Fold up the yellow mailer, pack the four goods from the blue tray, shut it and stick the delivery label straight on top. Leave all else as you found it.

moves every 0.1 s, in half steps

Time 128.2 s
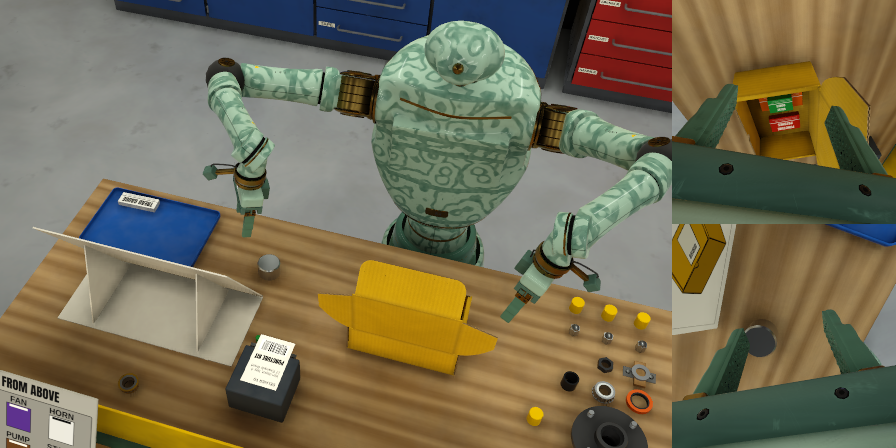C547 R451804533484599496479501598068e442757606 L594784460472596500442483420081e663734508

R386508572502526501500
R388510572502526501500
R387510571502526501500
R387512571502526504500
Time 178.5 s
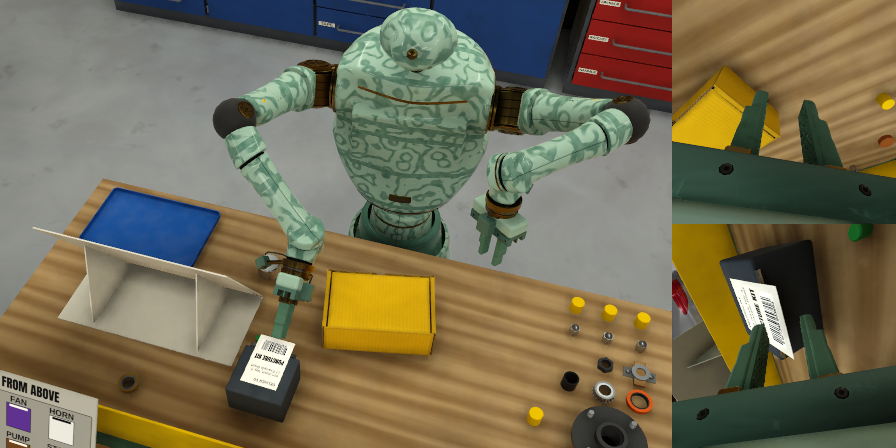C547 R476817461474557422518582554030e453746552 L586785491497599487554491416030e651728533

R493498481
R497492493500500500490
R498488499
R499488497498500499490
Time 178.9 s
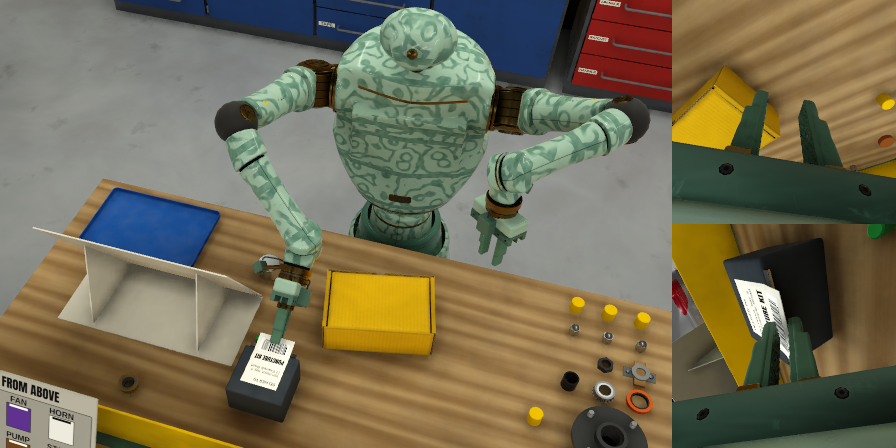C547 R475816458474558423518582555010e454746552 L586785491497599487554491416030e651728533

R499490497
R501502503
hold
R501502503503500499500
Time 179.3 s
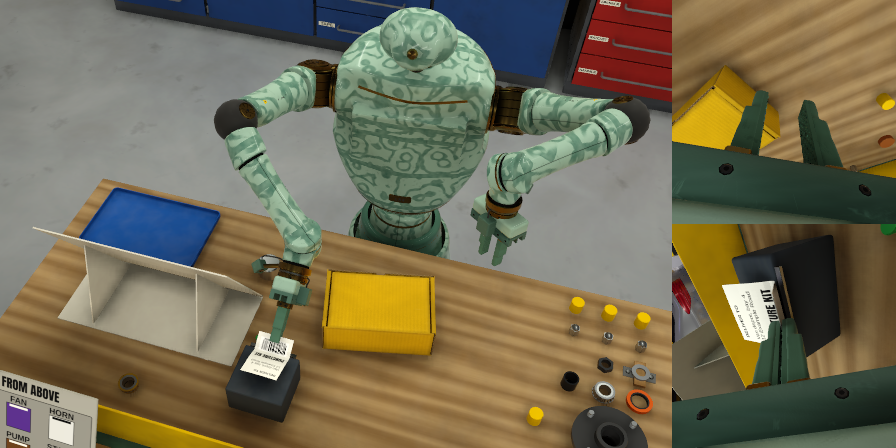C547 R475814458474557422518583554000e454745552 L586785491497599487554491416030e651728533

hold
hold
R500486500
R499470497e502480504
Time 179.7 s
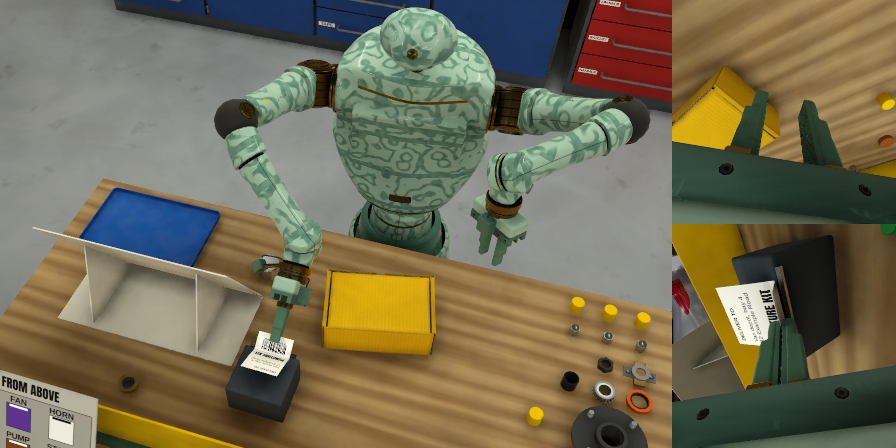C547 R475813458474557422518582554000e454745552 L586785491497599487554491416030e651728533

R499460494e503474509
R499458497e503474509
R500452500
R501444503e494476515
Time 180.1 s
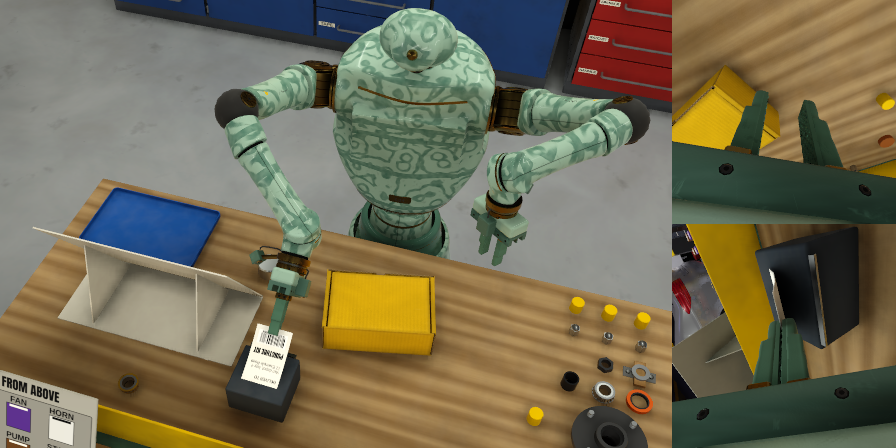C547 R474804457474557422518582554000e454739554 L586785491497599487554491416030e651728533

R504436515e485478522
R508430527
R518426544501498498500
R533430561501496498500
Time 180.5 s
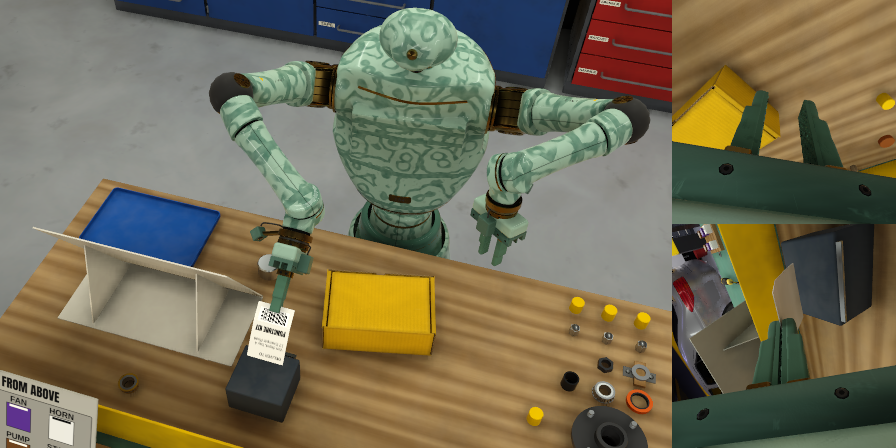C547 R477789462475558422518582555000e451732560 L586785491497599487554491416030e651728533

R554452570499492502500
R570476572496490502500
R580492571494486501500
R583498571494484501500
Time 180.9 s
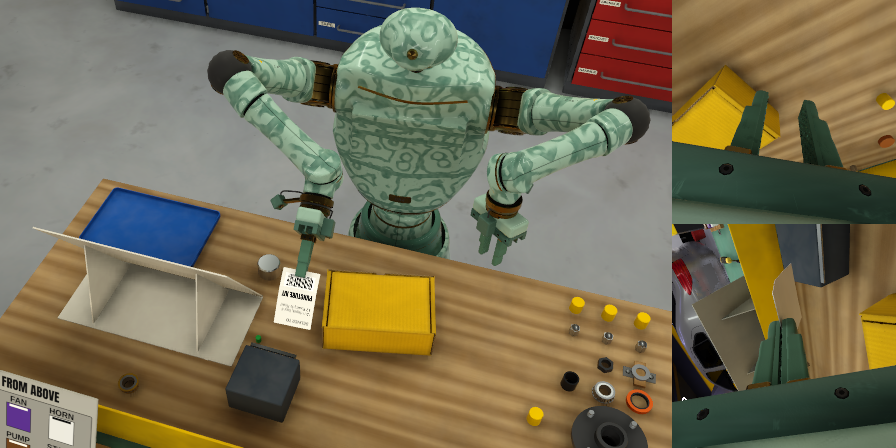C547 R491782477481555419513583554000e451724567 L586785491497599487554491416030e651728533

R583502571493484503500e525474502
R584504569492484502500e533472498
R573502559494486501500
R555502547497490501500
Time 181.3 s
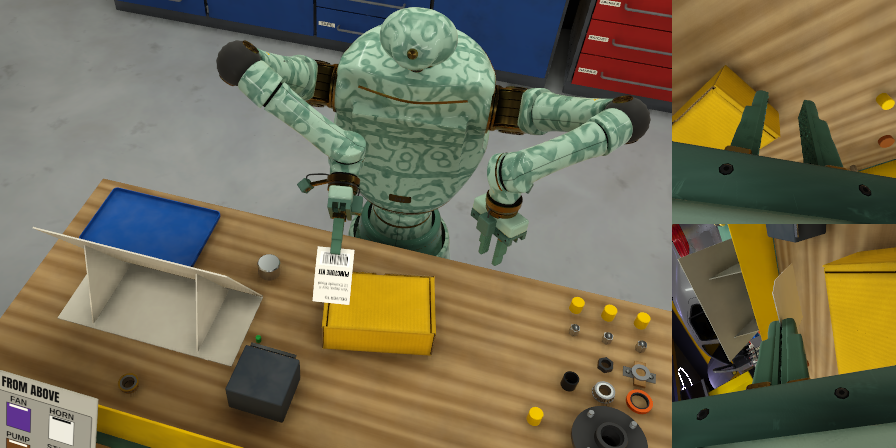C547 R507783492489551415506586550000e457719567 L587785491497599487554491416030e651728533

R531502526
R510500510498498499500
hold
hold
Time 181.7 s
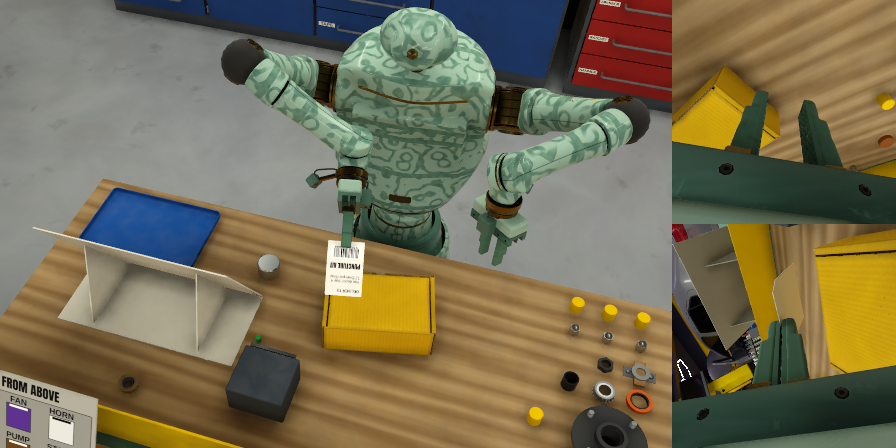C547 R511783495491550414505587550000e459718566 L586785491497599487554491416030e651728533

R526514498 L494504484499486502500
R552530494 L489510463498472503500
R576544491500498500500 L485516444497462505500
R585552492 L478518432497452505500
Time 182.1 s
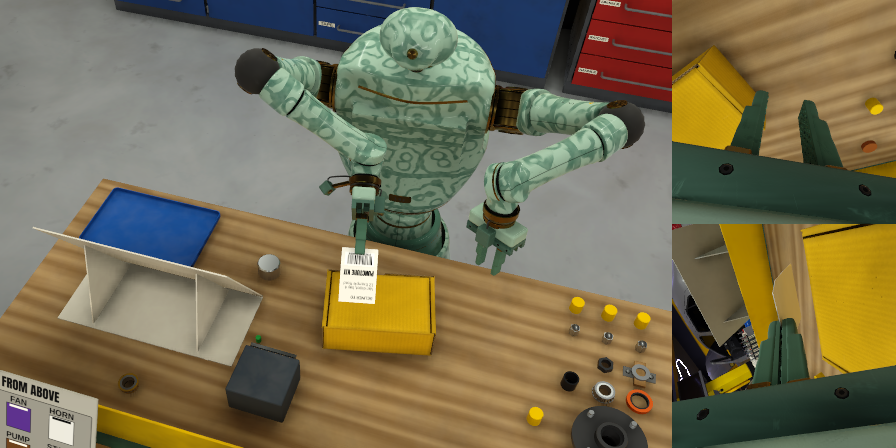C547 R519787494491550414505587550000e468720558 L585787486497599486565491425030e647729530

R566554499500498500500 L468522430498446506500
R537554503 L454526435497446508500
R514552505 L434532451496450507500
R503550507e525522481 L419536467496454507500
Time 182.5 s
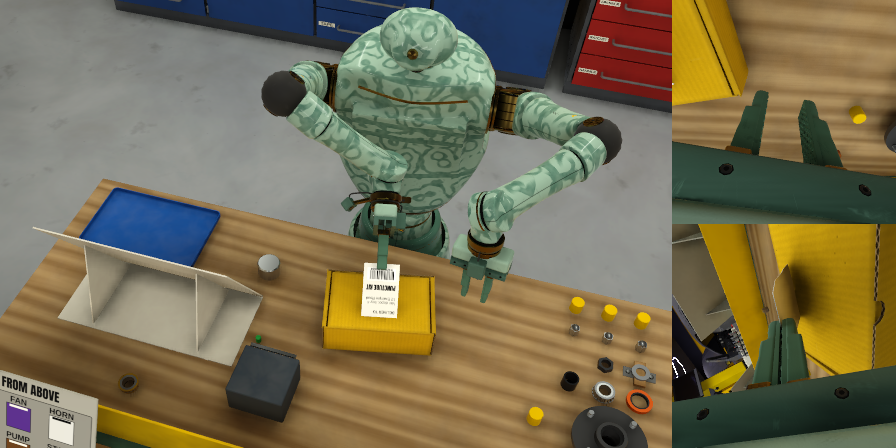C547 R531801493492550414505587550000e480727550 L575793470499599484591495460030e633733521

R500546507e528510487 L414536485498462506500
R502540508e536500493 L419532498499472504500
R500534507e543496498 L433526503498480503500
R500528507e539494500 L446520505498486503497
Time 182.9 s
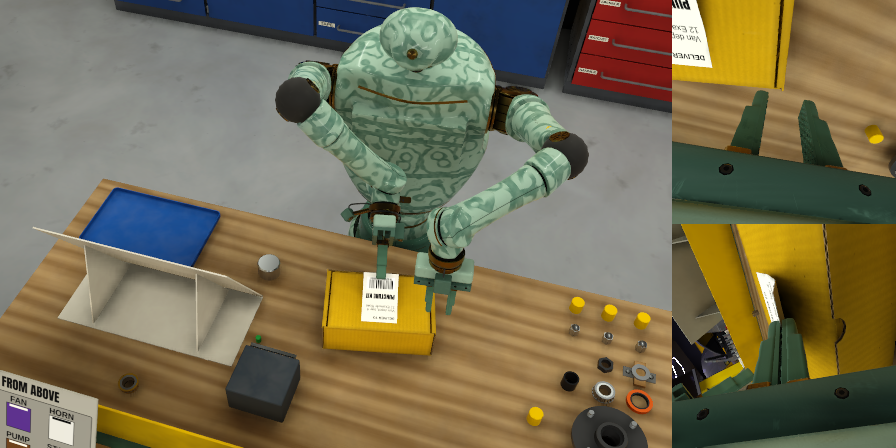C547 R531810495492550414505587550000e488728548 L558800468500599483598497482030e618738517

R501516503e526496501 L447516507502490504500
L436516512506492502496
L417520519512492501500
L401524522514492500500
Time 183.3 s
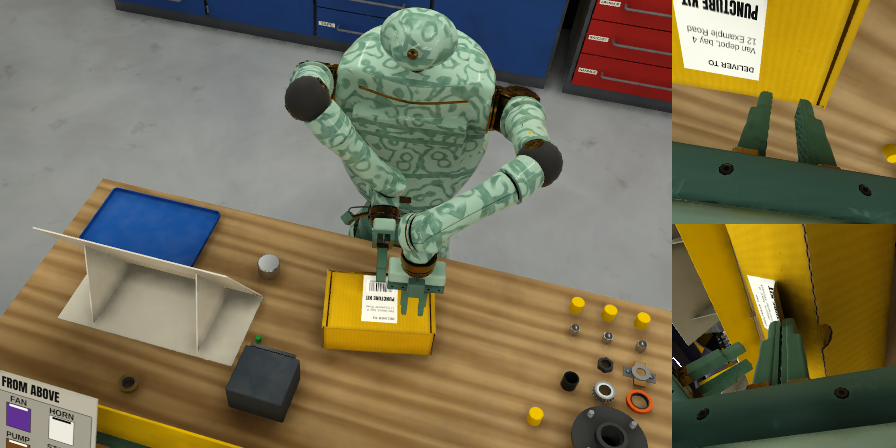C547 R531812495492550414505587550000e492727548 L546804470499599487599499488023e604742515

L416530518512492501500
L439536514507494500500
L470538509
L491534503499500502497
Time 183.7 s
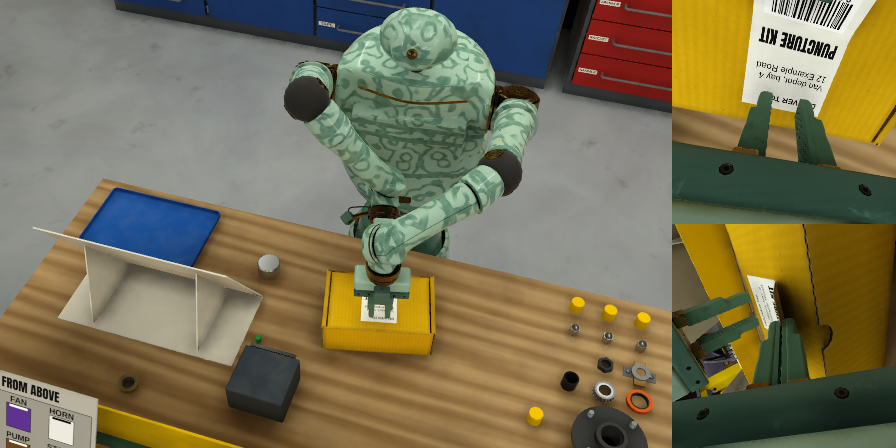C547 R531812495492550414505587550000e491727548 L530812473500600495600499493023e588750517

L500520500499500502500
hold
hold
hold
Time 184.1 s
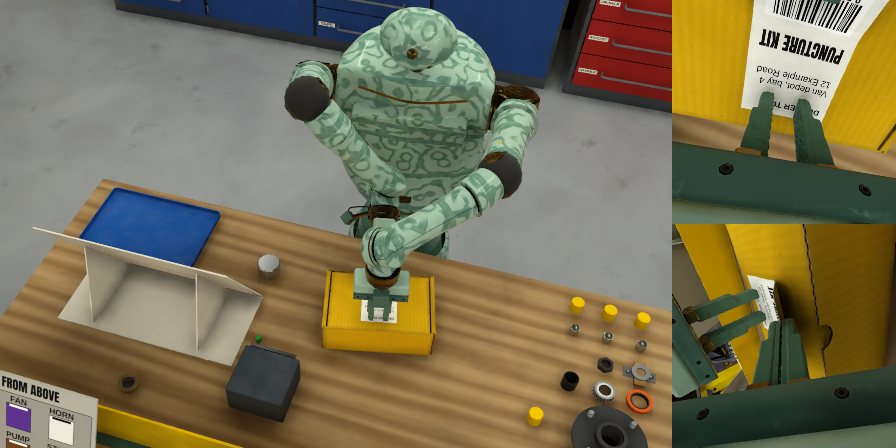C547 R531812495492550414504587550000e492727548 L529814473499600495600500493020e589751516

hold
hold
L500508500
R502498501500500500515 L500510500
hold
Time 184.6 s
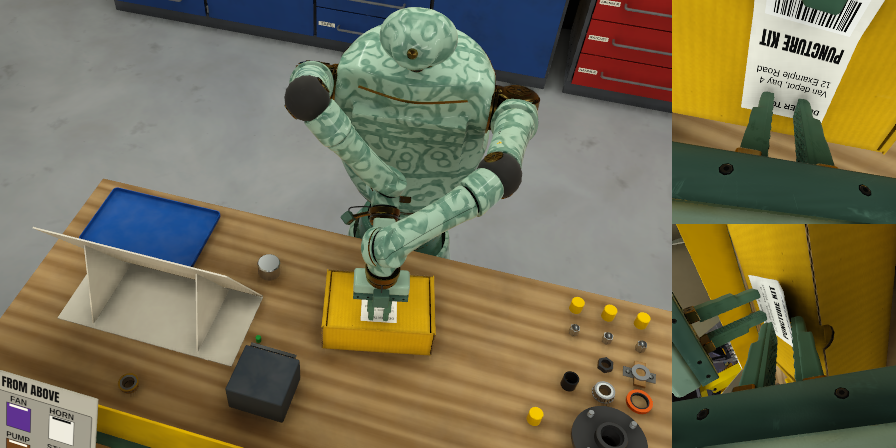C547 R531812495492550414504587550015e492727548 L529814473499600495600500493020e589751516

R501500503
hold
R501500506
R501496520
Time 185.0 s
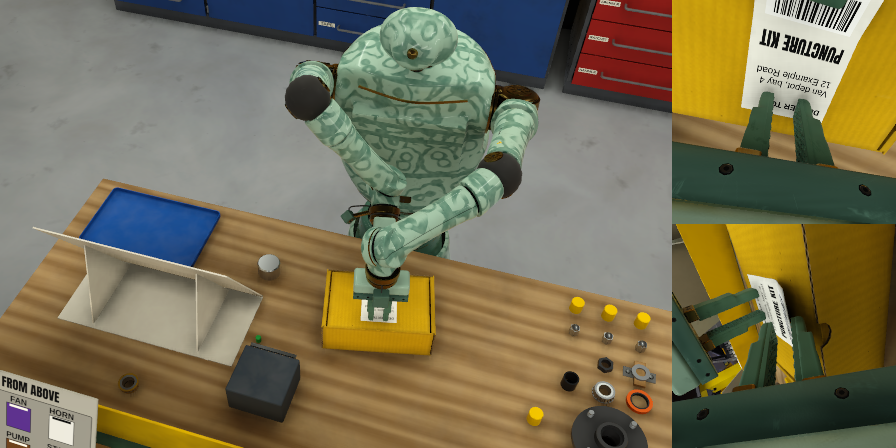C547 R531812496492550414504587550015e492727548 L529814473499600495600500493020e589751516

R501492537
R493486546503500499500
R477478548508500498500
R450466538516500498500
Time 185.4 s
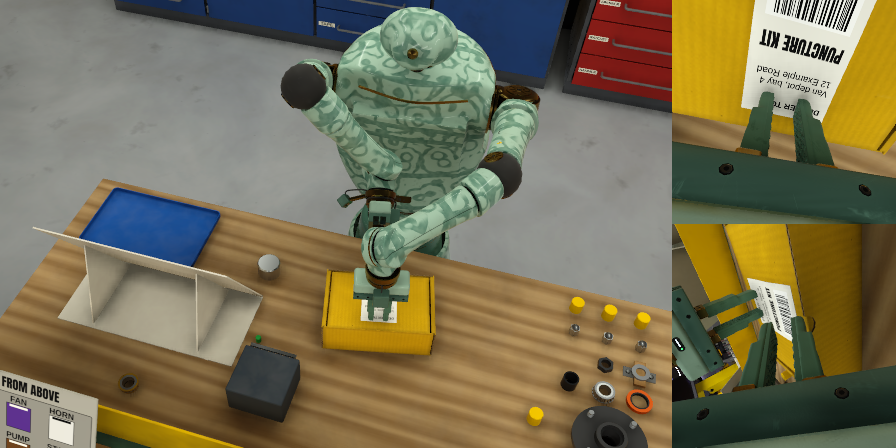C547 R528808506493553416505585553015e490722551 L529814473499600495600500493020e589751516

R429458529522500500500
R432460519520500499500
R448470513516500498500e424474555
R471484507
